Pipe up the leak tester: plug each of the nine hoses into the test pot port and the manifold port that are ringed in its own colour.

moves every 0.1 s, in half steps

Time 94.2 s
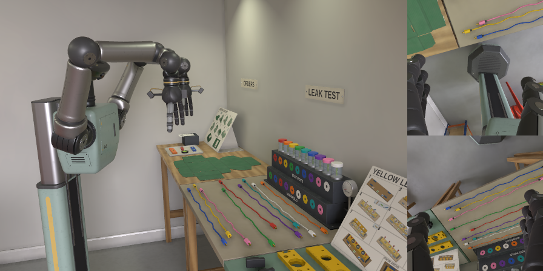C512 R470562602501600500509500600126t500425645i523574647m500574647r477574647e402494565 L475568695500600500491500400126t500576645i523426647m500426647r477426647e416497745

R497498499 L497498499
Li500498499r500498499
Li500490495r500490495
Li500486493r500486493
Li500480489r500480489
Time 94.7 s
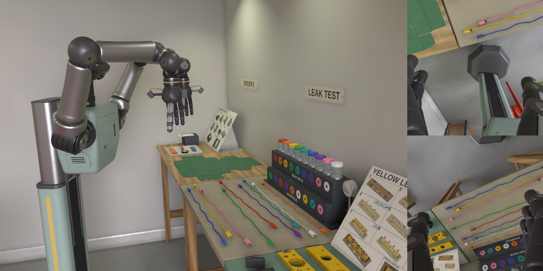C512 R470562602501600500509500600126t500425645i523574647m500574647r477574647e402494565 L475568695500600500491500400126t500576645i523416642m500426647r477416642e416497745

Li500485491r500485491
Li500487491r500487491
Li500491492r500491492
hold
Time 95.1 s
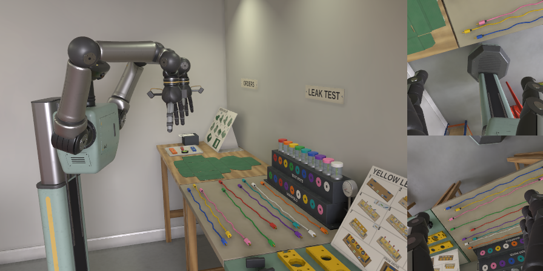C512 R470562602501600500509500600126t500425645i523574647m500574647r477574647e402494565 L475568695500600500491500400126t500576645i523400631m500426647r477400631e416497745

Li500496497r500496497
R497496499 L497496499
R497488499e503490501 L497488499e503490498
R498476501e504476500 L498476501e504476500
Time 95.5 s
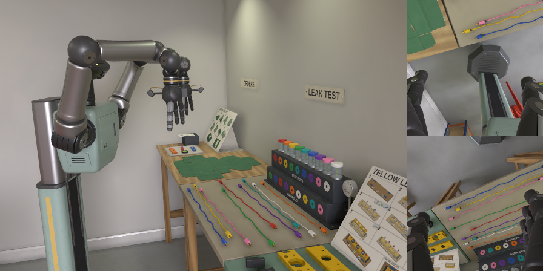C512 R470560602501600500509500600126t500425645i523574647m500574647r477574647e402493565 L475566695500600500491500400126t500576645i523397629m500426647r477397629e416496744

R498466501e504466500 L498464501e504464500
R496458500e504460502 L496458500e502460496
R497448499e500456507 L497450499e499456494
R497446499e501454509 L497446499e499454491
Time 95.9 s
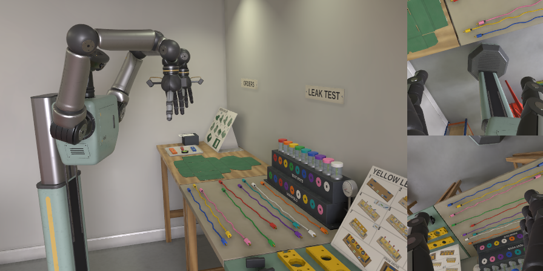C512 R470550602501600500509500600126t500425645i523574647m500574647r477574647e402484566 L475556695500600500491500400126t500576645i523397629m500426647r477397629e416487744

R496454500e502458503 L496454500e501458495
R497458499e504460502 L497458499e503460498
R497458499e504460502 L498458501e503460498
R497460499e504460500 L498460501e503460498
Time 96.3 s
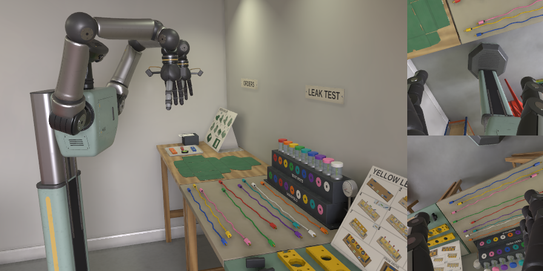C512 R470541602500600500509500600126t500425645i523574647m500574647r477574647e401475566 L475547696500600500491500400126t500576645i523397629m500426647r477397629e416477744

R498460501e504460500 L497460499e503460498
R497458499e504460502 L497458499e503460498
R497458499e502460503 L497458499e502460496
R497458499e504460502 L497458499e503460498
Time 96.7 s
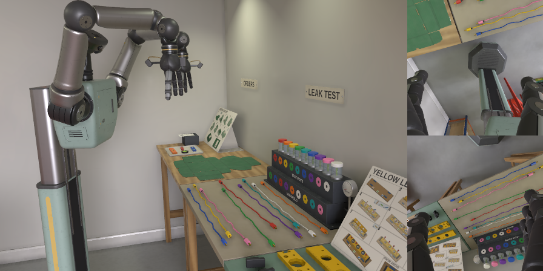C512 R470532602501600500509500600126t500425645i523574647m500574647r477574647e401466566 L475538695500600500491500400126t500576645i523397629m500426647r477397629e415468744

R497460499e504460500 L497458499e503460498
R497458499e503460501 L497458499e503460498
R497458499e504460502 L497458499e503460498
R497458502e504458502 L497458499e503460498
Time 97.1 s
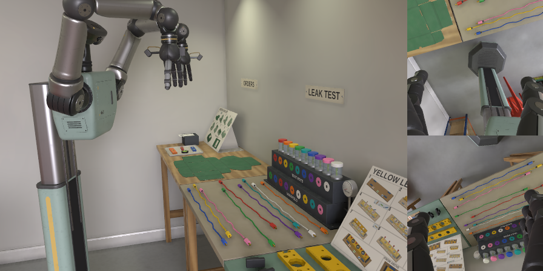C512 R470523602501600500509500600126t500425645i523574647m500574647r477574647e401457566 L475528695500600500491500400126t500576645i523397629m500426647r477397629e416459744

R497458502e504460502 L497458499e503460498
R497462499e504462500 L496462500e503462498
R497468499e507464496 L496468500e506464503
R497480499e508472493 L498478501e508472505
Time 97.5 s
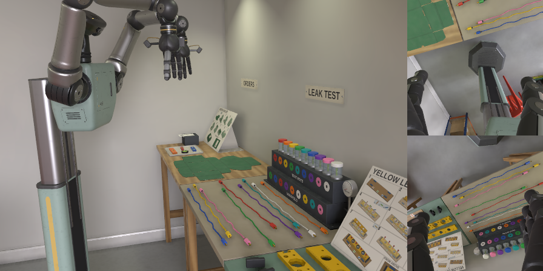C512 R470515603501600500509500600126t500425645i523574647m500574647r477574647e402448565 L475521695500600500491500400126t500576645i523397629m500426647r477397629e416451744

R497492499
hold
hold
hold
hold
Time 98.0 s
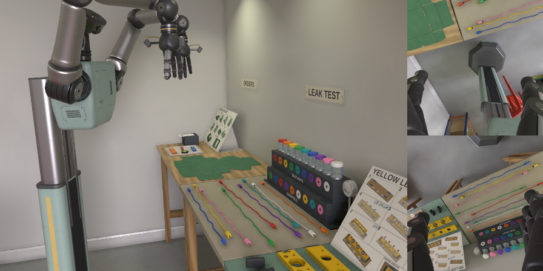C512 R470515602500600500509500600126t500425645i523574647m500574647r477574647e402446565 L475521695500600500491500400126t500576645i523397629m500426647r477397629e416449745

hold
B503498496
B510494490
L500498496 B518490482
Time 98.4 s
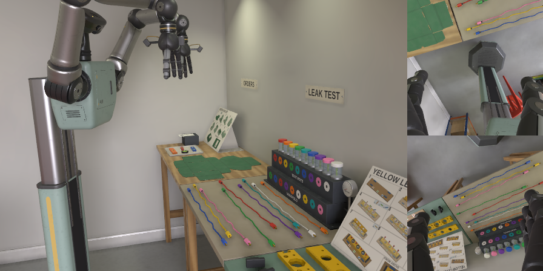C512 R470514601501600500511500599126t500425645i523574647m500574647r477574647e402446563 L476520694500600500489500401126t500576645i523397629m500426647r477397629e419449743

B525486474
B531481466
B538477460
R497498495 B543474455
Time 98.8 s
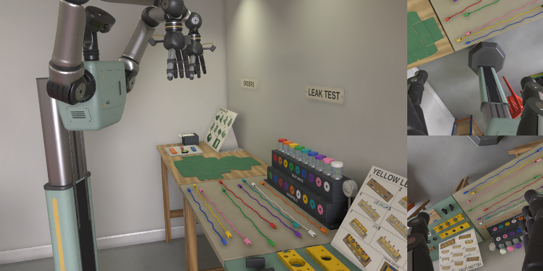C512 R477515580500600500521500598126t500425645i523574647m500574647r477574647e406446550 L493521672500600500479500402126t500576645i523397629m500426647r477397629e440449726

B546472451
B549469446
B551468444
B552467443
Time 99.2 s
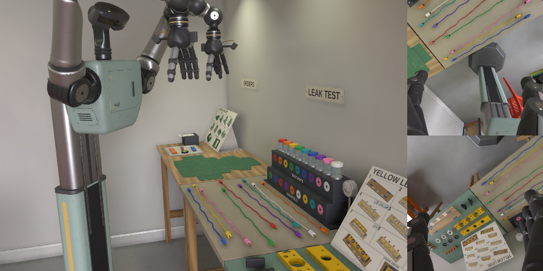C512 R483515546500600500536500593126t500425645i523574647m500574647r477574647e408446528 L514521634500600500464500407126t500576645i523397629m500426647r477397629e471449697

B552467443
B551468444
B550469445
B547471450
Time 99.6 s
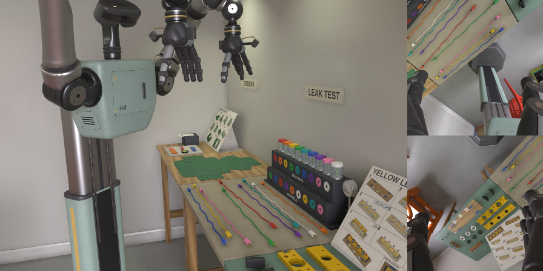C512 R483515508500600500552500585126t500425645i523574647m500574647r477574647e405446504 L529521590500600500448500415126t500576645i523397629m500426647r477397629e497449660

B543473454
B538477459
B532481465
B527484471
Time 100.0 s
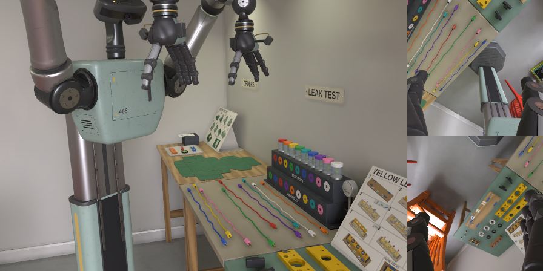C512 R479515481500600500562500578126t500425645i523574647m500574647r477574647e401446487 L534520555500600500437500422126t500576645i523397629m500426647r477397629e512449630

B519489479
B512493487
hold
hold
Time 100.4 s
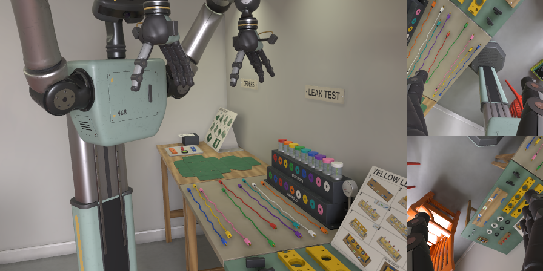C512 R476515471501600500566500575126t500425645i523574647m500574647r477574647e399446481 L535520544500600501434500425126t500576645i523397629m500426647r477397629e516449620

hold
hold
hold
hold
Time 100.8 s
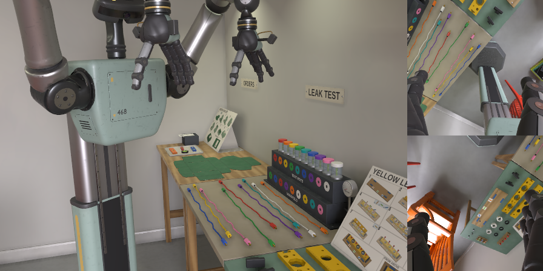C512 R477515473500600500566500575126t500425645i523574647m500574647r477574647e400446482 L535520546500600500434500425126t500576645i523397629m500426647r477397629e516449619

hold
hold
hold
hold
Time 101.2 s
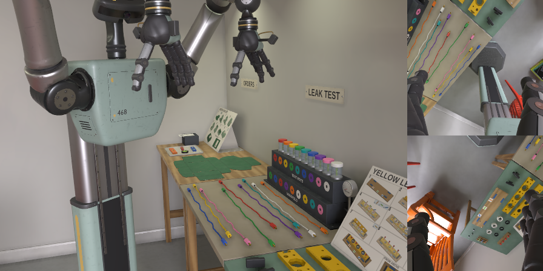C512 R477515472500600500566500575126t500425645i523574647m500574647r477574647e400446482 L535520545500600500434500425126t500576645i523397629m500426647r477397629e516449619

hold
L500502500
L502506499500496500500
L503510501501490502500
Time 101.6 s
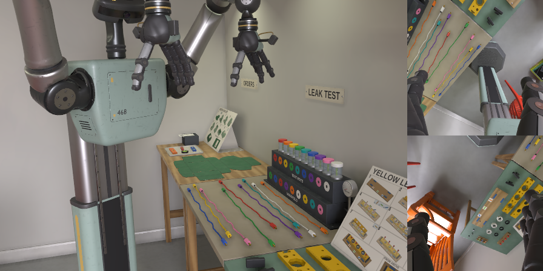C512 R477515473500600500566500575126t500425645i523574647m500574647r477574647e400446482 L536521545500600500435500424126t500576645i523397629m500426647r477397629e517449619

L502514503499486503500
L505520504499482503500
L506526506499478503500
L508532505499474503500e536526502
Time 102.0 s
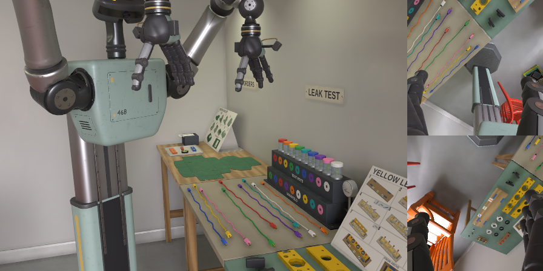C512 R477515473500600500566500575126t500425645i523574647m500574647r477574647e400446482 L537526545497600500446498416126t500576645i523397629m500426647r477397629e521452620

L509538504500468504500e540532502
L509542504500464504500e541534503
L510548506499460505500e544540507
L510550508500458507500e543544510
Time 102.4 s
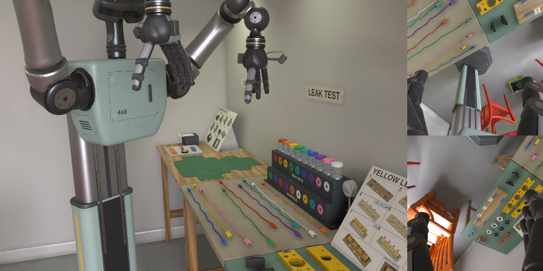C512 R477515473500600500566500575126t500425645i523574647m500574647r477574647e400446481 L539535546494600498471497404126t500576645i523397629m500426647r477397629e530460622

L510556513500452507500e544550511
L510558513501448506500e543552514
L509562515502444508500e544558516
L507562517502440508500e539560519
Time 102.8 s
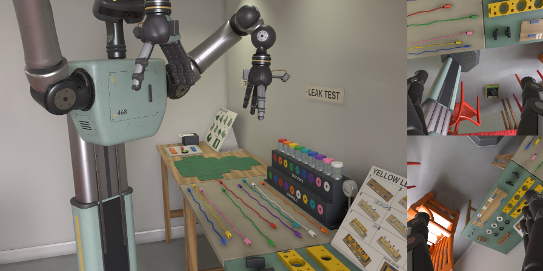C512 R477515473500600500566500575126t500425645i523574647m500574647r477574647e400446482 L542549549489599496510497401126t500576645i523397629m500426647r477397629e540472626

L506566518502436508500e537564523
L505568520503434510500e534566526
L505568525505432509500e529568529
L505566527505430509500e524568532
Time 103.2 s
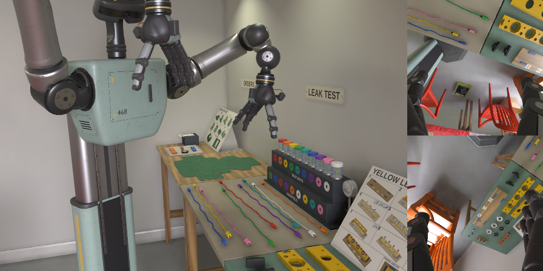C512 R477515473500600500566500575126t500425645i523574647m500574647r477574647e400446482 L544564553485599492557502418126t500576645i523397629m500426647r477397629e547486632

L502568531505426509500e518570534
L501566534507424508500e512566540
L501564537508424509500e506566538
L498562540510422508500e501562541
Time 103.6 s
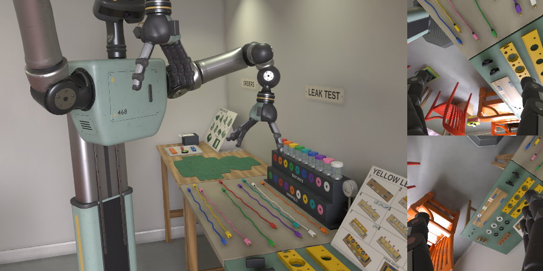C512 R477515473500600500566500575126t500425645i523574647m500574647r477574647e400446481 L545579560484598488592511463126t500576645i523397629m500426647r477397629e549502641

L499558542509424507500e494554541
L499556545509424507500e490552546
L496554549510426506500e487548545
L497550550510426506500e483542545
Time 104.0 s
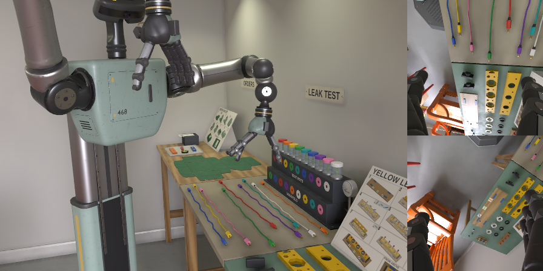C512 R477515473500600500566500575126t500425645i523574647m500574647r477574647e400446482 L545592570486598486596516521126t500576645i523397629m500426647r477397629e547513652

L496546551509428504500e478536545
L497542553509430504500e475532540
L495536554511434503500
L494532552510438501500
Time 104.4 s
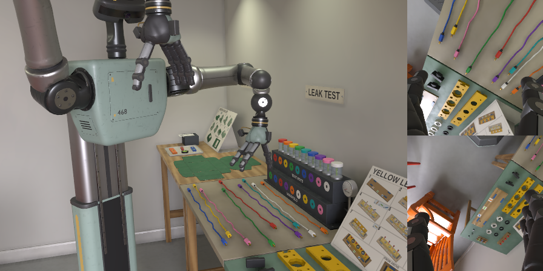C512 R477515473500600500566500575126t500425645i523574647m500574647r477574647e400446481 L545602582490599487571516568126t500576645i523397629m500426647r477397629e541520662

L495528550509442499500
L495524547509448499500
L493520544506452499500
L494516541506456499500
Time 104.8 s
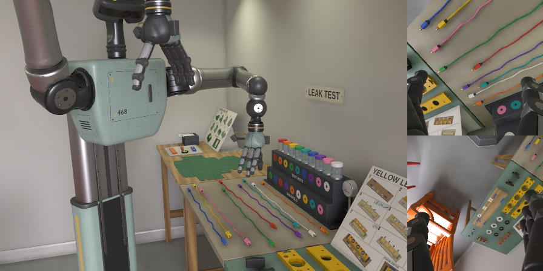C512 R477515473500600500566500575126t500425645i523574647m500574647r477574647e400446481 L544608593495599490537511592126t500576645i523397629m500426647r477397629e535523669

L496512537506462499500
L496510533505468497500
L495508526505474497500
L493506520503480498500
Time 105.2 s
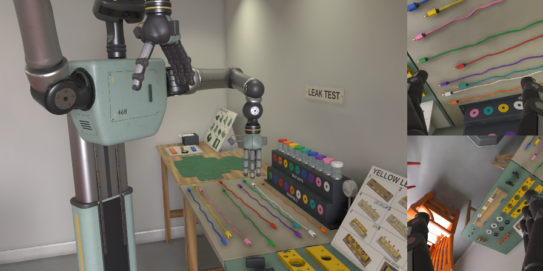C512 R477515473500600500566500575126t500425645i523574647m500574647r477574647e400446481 L544611600499600494512507599126t500576645i523397629m500426647r477397629e531524674

L496502514502486499500
L498500508502492499500
hold
hold
hold
